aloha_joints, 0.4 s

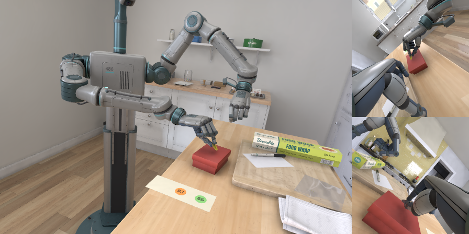R joints 80 -9 87 71 7 32 -118, 532 364 81, 35 50 -79, 46 64 61, 0, tips 15 41 123, 17 55 121, 6 36 84, -9 30 76, -18 31 68. L joints 170 25 -47 104 53 -60 -90, 413 482 118, 0 0 -100, -86 51 0, 53, tips 15 12 122, 18 -72 101, 6 -39 89, -9 -32 78, -18 -32 70. Torso joints 800. Camera 1192 103 382, -94 17 -30, 15 98 10
[2.969, 0.430, -0.827, 1.822, 0.930, -1.055, -1.575, 0.57, 0.015, 0.012, 0.122, 0.018, -0.072, 0.101, 0.006, -0.039, 0.089, -0.009, -0.032, 0.078, -0.018, -0.032, 0.070, 1.389, -0.156, 1.519, 1.243, 0.125, 0.564, -2.063, 0.00, 0.015, 0.041, 0.123, 0.017, 0.055, 0.121, 0.006, 0.036, 0.084, -0.009, 0.030, 0.076, -0.018, 0.031, 0.068, 0.800]

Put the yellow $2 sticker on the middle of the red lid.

[2.969, 0.430, -0.827, 1.823, 0.930, -1.054, -1.575, 0.57, 0.015, 0.012, 0.122, 0.018, -0.072, 0.101, 0.006, -0.039, 0.089, -0.009, -0.032, 0.078, -0.018, -0.032, 0.070, 1.302, -0.155, 1.551, 1.233, -0.033, 0.541, -2.004, 0.00, 0.015, 0.045, 0.121, 0.017, 0.055, 0.121, 0.006, 0.036, 0.084, -0.009, 0.030, 0.075, -0.017, 0.032, 0.069, 0.800]
